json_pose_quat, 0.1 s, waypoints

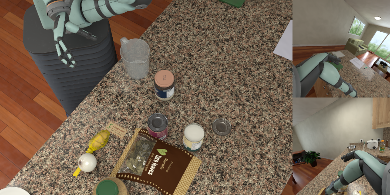R 140 -547 503, 65 -53 -54, -59 -80 9, 81, tips 13 -10 103, 18 89 104, 3 90 105. L 367 82 407, 31 -83 -46, -91 -40 10, 81, tips 13 10 103, 18 -89 104, 3 -89 105. Camera 268 -1093 1205, 2 47 -88, 99 -15 -6
{"right": {"position": [0.140, -0.547, 0.503], "rotation": [0.185, 0.841, -0.254, 0.441], "gripper": 0.081, "thumb": [0.013, -0.010, 0.103], "index": [0.018, 0.089, 0.104], "middle": [0.003, 0.090, 0.105]}, "left": {"position": [0.367, 0.082, 0.407], "rotation": [0.320, 0.728, -0.447, 0.411], "gripper": 0.081, "thumb": [0.013, 0.010, 0.103], "index": [0.018, -0.089, 0.104], "middle": [0.003, -0.089, 0.105]}}

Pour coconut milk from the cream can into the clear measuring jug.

{"right": {"position": [0.133, -0.557, 0.496], "rotation": [0.218, 0.889, -0.297, 0.271]}, "left": {"position": [0.367, 0.082, 0.408]}}
